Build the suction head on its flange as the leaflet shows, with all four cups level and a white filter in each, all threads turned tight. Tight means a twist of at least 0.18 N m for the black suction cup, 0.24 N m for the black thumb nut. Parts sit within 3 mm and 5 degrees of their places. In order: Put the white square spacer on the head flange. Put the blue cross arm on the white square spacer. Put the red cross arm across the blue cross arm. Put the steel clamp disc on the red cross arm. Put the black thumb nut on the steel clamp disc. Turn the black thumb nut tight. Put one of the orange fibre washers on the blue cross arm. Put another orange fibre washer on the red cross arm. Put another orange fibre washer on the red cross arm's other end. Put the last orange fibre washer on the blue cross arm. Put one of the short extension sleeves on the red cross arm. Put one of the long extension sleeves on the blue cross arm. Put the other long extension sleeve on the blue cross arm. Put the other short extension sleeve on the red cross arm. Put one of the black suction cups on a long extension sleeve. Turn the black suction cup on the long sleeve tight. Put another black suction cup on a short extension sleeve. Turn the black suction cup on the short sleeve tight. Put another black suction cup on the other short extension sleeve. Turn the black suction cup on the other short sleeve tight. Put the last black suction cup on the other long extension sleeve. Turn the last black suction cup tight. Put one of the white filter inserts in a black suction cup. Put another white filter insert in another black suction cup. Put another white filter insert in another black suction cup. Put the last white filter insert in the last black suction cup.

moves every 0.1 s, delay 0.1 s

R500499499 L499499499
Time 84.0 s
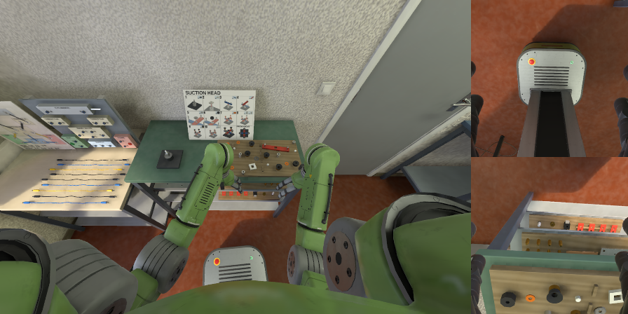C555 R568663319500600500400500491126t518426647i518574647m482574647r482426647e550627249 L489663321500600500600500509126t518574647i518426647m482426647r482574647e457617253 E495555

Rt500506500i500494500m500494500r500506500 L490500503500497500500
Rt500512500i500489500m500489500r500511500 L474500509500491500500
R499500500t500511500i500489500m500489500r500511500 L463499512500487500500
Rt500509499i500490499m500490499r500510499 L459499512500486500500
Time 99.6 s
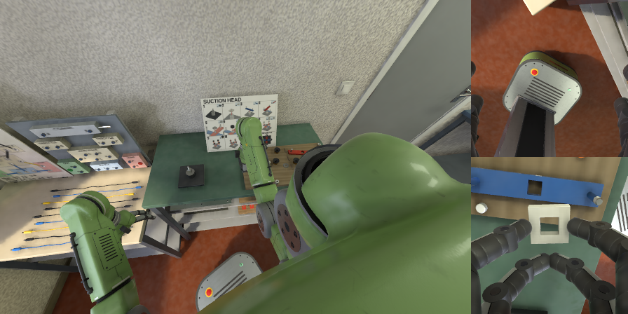C552 R511659359501600500526500404030t518477646i518524646m482505646r482494646e530619288 L405665287500600500544500590126t518574647i518426647m482426647r482574647e447619224 E465552

R447491499500503501500
R447491500500503501500
R447491500500503501500
R447491500500503501500
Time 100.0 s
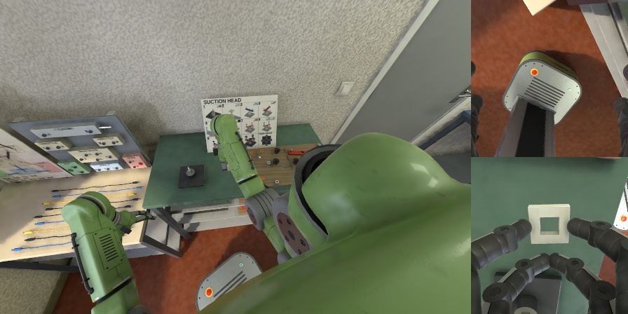C552 R489656359501600500522500403030t518477646i518524646m482505646r482494646e523617294 L405666287500600500544500590126t518574647i518426647m482426647r482574647e447619224 E465552

R447491500501503501500
R447492500501503501500
R447492500500503501500
R447493500500503502500
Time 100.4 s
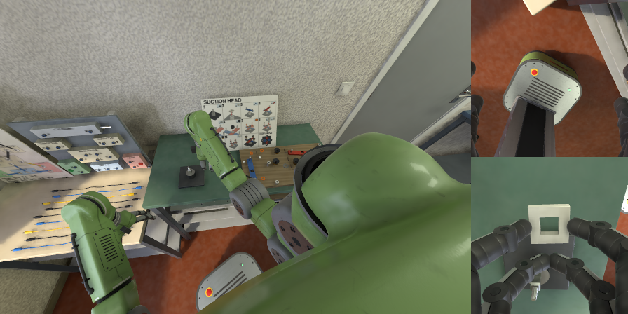C552 R467653359501600500518500402030t518477646i518524646m482505646r482494646e511614301 L405666287500600500544500590126t518574647i518426647m482426647r482574647e447619224 E465552

R449495500501503502500
R452498500501503501500
R464502500
R477506500501502501500
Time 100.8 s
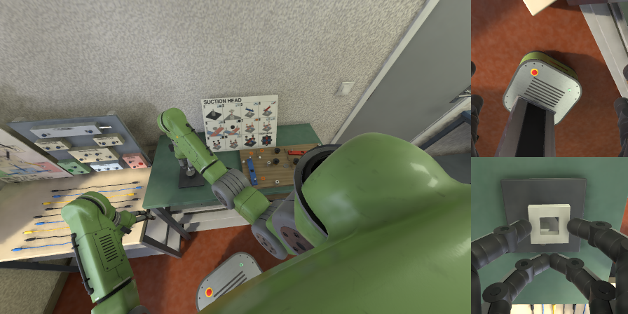C552 R445651359501600500514500401030t518477646i518524646m482505646r482494646e498611307 L405666287500600500544500590126t518574647i518426647m482426647r482574647e448619224 E465552

R491505501
hold
R502499500
R502500499500500501500
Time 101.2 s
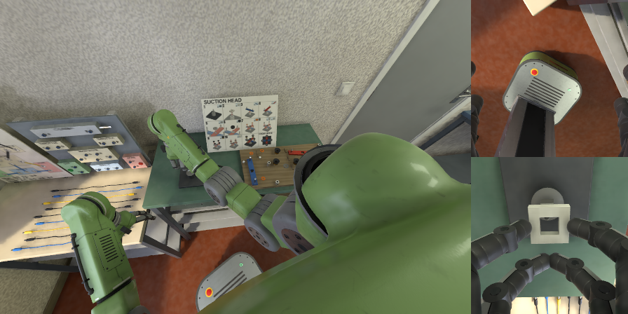C552 R439653359501600500512500401030t518477646i518524646m482505646r482494646e494611309 L405666287500600500544500590126t518574647i518426647m482426647r482574647e448619224 E465552

hold
hold
R501503501500499500500
R501506502
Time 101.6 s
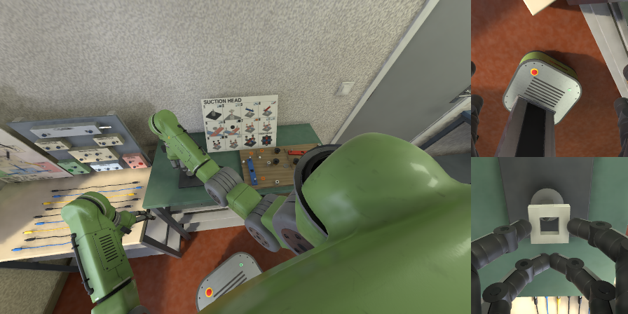C552 R439653359500600500512500401030t518477646i518524646m482505646r482494646e494612309 L405666287500600500544500590126t518574647i518426647m482426647r482574647e448619224 E465552

R501509502
R501510500
R501510499
R501509499
